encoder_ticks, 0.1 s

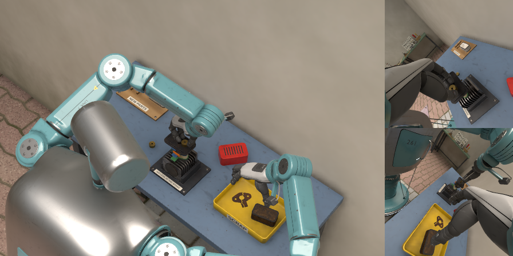R joints 116 66 -89 110 127 -75 -47, 439 -228 183, 0 1 -100, -1 100 1, 96, tips 15 -11 123, 21 104 124, 4 104 125. L joints 130 -3 -106 85 111 -112 166, 459 33 172, 1 0 -100, -7 -100 0, 19, tips 15 -30 125, 21 -64 125, 4 -63 125. Torso joints 209. Base. Camera -411 -739 1680, 48 41 -78, 66 -75 1
3368,2802,1036,3299,3489,1200,1515,96,15,-11,123,21,104,124,4,104,125,3531,2014,838,3020,3311,770,3936,19,15,-30,125,21,-64,125,4,-63,125,209,0,0,2048

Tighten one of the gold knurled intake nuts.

3367,2802,1036,3300,3489,1201,1515,96,16,-11,123,21,104,124,4,105,125,3546,1987,778,2957,3407,787,4015,13,15,-30,124,21,-60,125,4,-58,125,210,0,0,2048
